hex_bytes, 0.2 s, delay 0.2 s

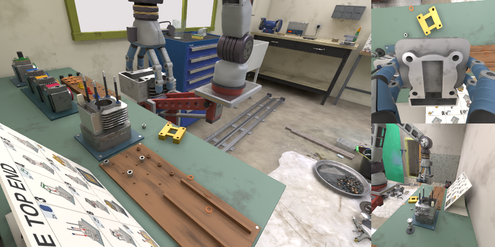R -91 186 524, 1 100 0, 73 0 -68, 112, tips 19 -65 148, 18 64 147, -18 64 148, -18 -64 147. Camera 445, 4 53 85, 100 -7 0

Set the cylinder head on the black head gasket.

6FC59979B8118057CD3A1800800800800800800800800800800800800
